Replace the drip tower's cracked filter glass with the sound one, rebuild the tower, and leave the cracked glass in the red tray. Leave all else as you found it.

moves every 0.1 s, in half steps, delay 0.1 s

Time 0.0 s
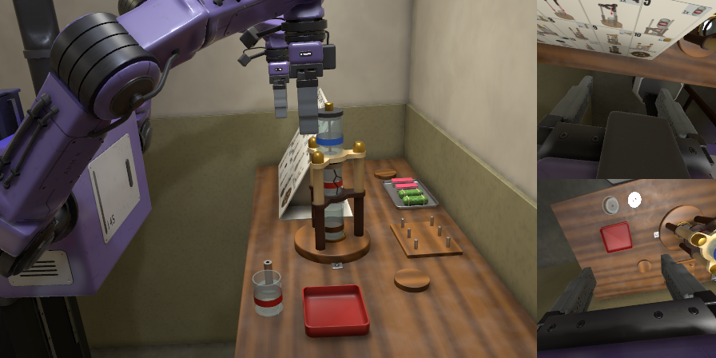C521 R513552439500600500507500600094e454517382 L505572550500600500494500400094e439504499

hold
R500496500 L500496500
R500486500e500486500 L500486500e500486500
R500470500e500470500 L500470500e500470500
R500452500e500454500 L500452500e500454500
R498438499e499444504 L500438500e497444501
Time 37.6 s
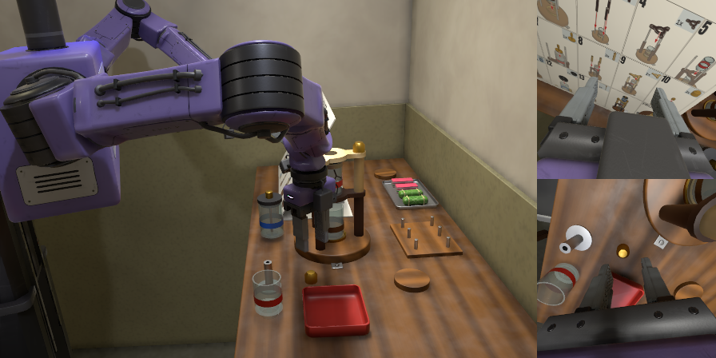C521 R515611458501600500587499550042e495523383 L508593562569571516523500403080e409507586

R537340546500642503500
R541340549502650501500e495452529
R541342549500652500500
R542346550500654500500
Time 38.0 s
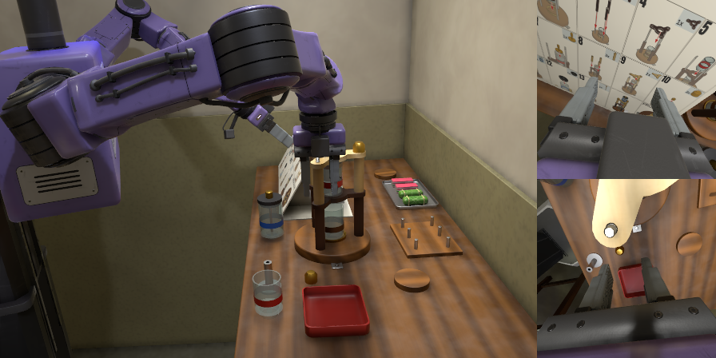C521 R520590464500600500599500485042e494517386 L508593562569571516523500403080e409507586

R543360553500654500500
R546380558500654500500
R558412569500652500500
R569446584500652500500
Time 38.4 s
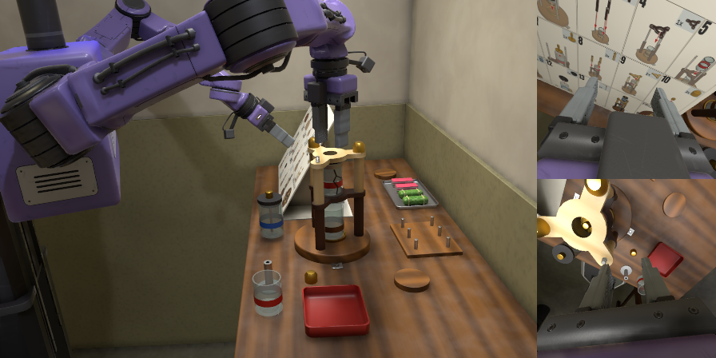C521 R527569472500600500556500417042e493509394 L508593562569571516523500403080e409507586

R580490597500648500500
R583524599500638500500
R566548581500608500500
R546556555501572498500
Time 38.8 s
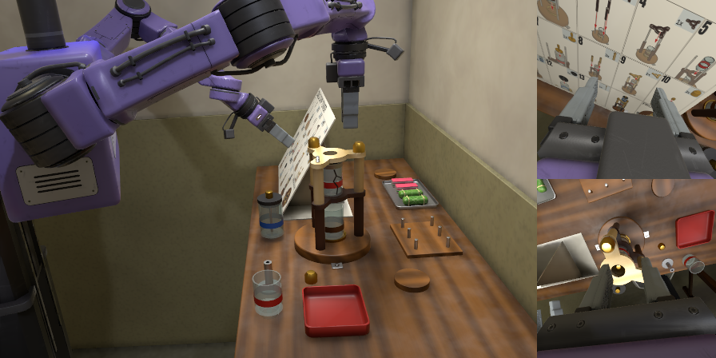C521 R539566486499600500482500402042e493511413 L508593562569571516523500403080e409507586

R524544528
hold
hold
R503504500
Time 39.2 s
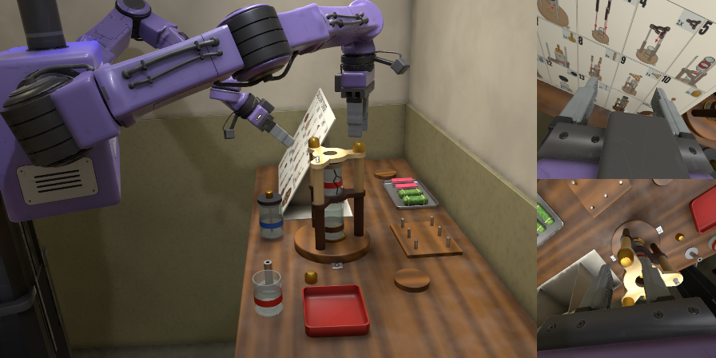C521 R543572492500600500459500409042e493517424 L508593562569571516523500403080e409507586

hold
hold
R501514498
R501526498
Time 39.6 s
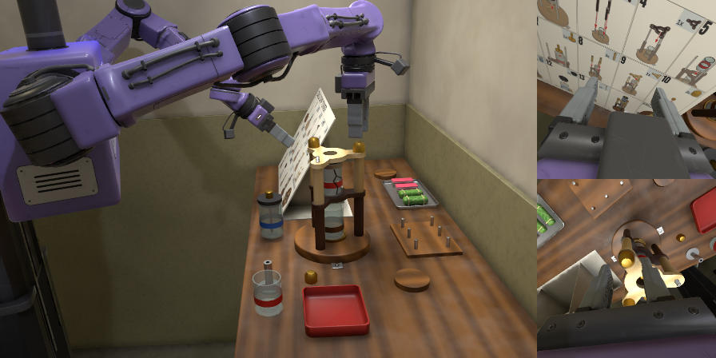C521 R544572492500600500460500409042e493517424 L508593562569571516523500403080e409507586

R501538498
R502540501500502500500
R500538500
R500532500
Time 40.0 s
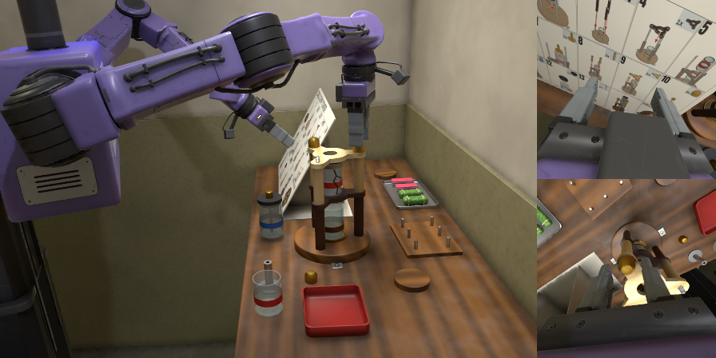C521 R544578492500600500459500409042e494519424 L508593562569571516523500403080e409507586

R500522500
hold
hold
hold
